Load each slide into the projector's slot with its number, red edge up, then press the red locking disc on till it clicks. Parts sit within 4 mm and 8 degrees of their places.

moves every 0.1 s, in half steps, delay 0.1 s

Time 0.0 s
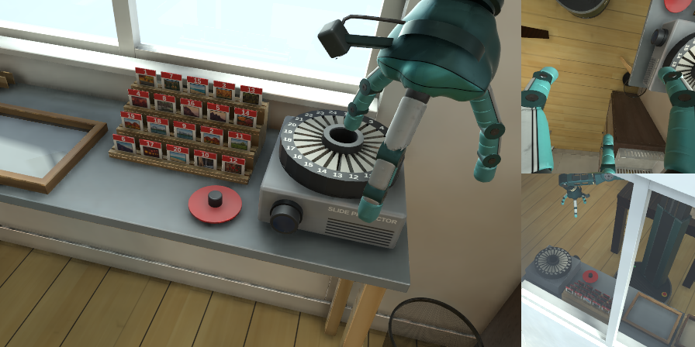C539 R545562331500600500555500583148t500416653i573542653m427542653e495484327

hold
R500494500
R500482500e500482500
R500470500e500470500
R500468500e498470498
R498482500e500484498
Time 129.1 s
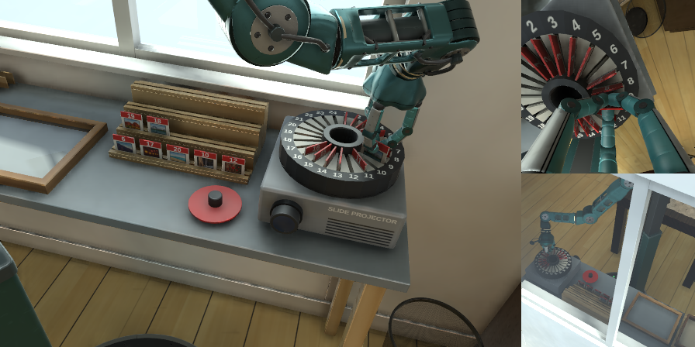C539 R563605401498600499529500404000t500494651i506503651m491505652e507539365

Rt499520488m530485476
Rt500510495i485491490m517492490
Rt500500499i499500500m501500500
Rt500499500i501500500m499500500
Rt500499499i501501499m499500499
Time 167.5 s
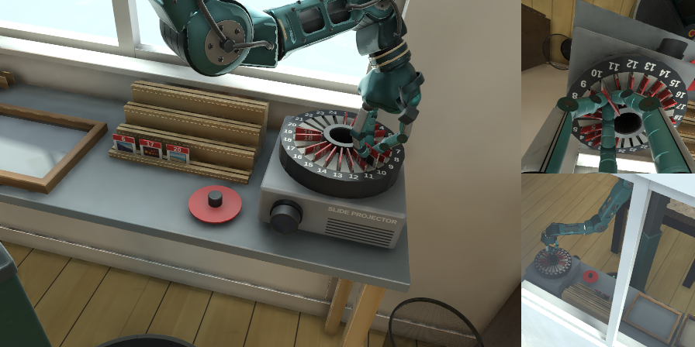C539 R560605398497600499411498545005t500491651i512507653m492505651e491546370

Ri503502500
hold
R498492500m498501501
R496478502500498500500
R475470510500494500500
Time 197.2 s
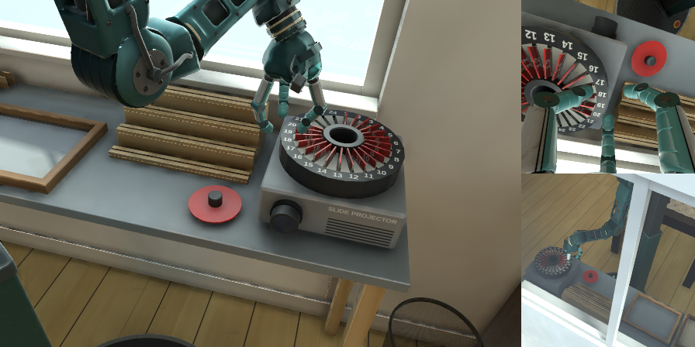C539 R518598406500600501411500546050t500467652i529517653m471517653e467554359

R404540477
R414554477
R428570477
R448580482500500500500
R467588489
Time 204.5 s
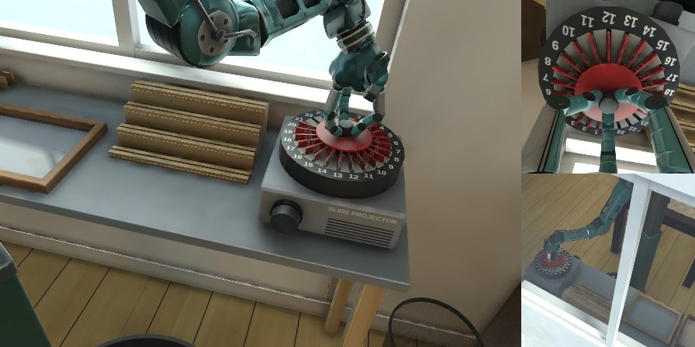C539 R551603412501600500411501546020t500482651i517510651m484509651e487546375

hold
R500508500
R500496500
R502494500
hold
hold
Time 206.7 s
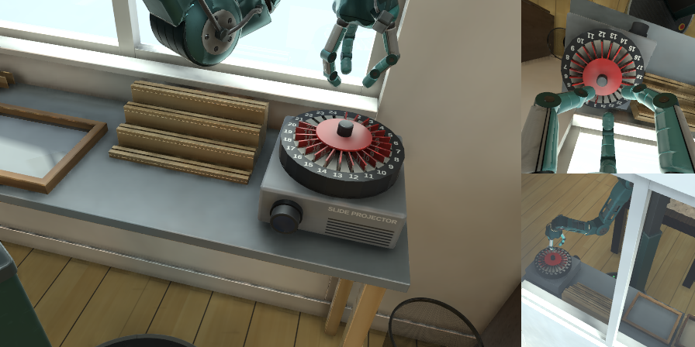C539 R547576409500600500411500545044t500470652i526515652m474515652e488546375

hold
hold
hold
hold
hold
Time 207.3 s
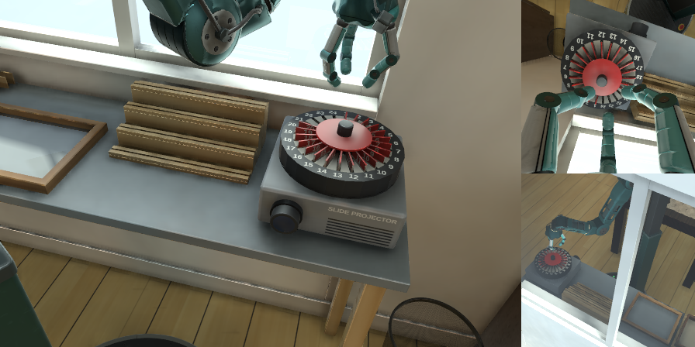C539 R547576409500600500411500545044t500470652i526515652m474515652e488546375

done
